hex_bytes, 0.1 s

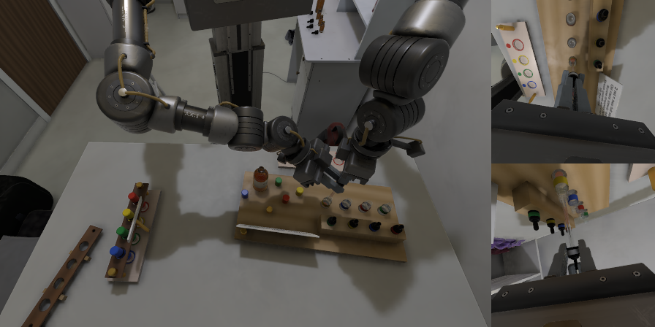R 229 518 271, 78 53 -33, 39 0 92, 20. L 231 483 270, 0 100 0, -39 0 -92, 4. Base. Camera 666, -1 84 54, 100 1 0

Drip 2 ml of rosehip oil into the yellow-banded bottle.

800800800800800800FFF800800800800800800FFF800800800
